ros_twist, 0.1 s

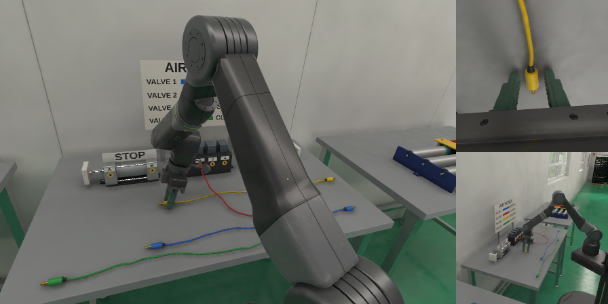R 463 408 865, -12 23 -97, -88 -47 0, 32. Base. Camera -175 147 1423, 87 11 -47, 16 -98 7

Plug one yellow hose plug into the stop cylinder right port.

twist: {linear: {x: 0.000, y: 0.000, z: 0.000}, angular: {x: 0.00, y: 0.00, z: 0.00}}
gripper: {position: 0.000}
cmd_vel: {linear: {x: 0.000, y: 0.000}, angular: {z: 0.00}}
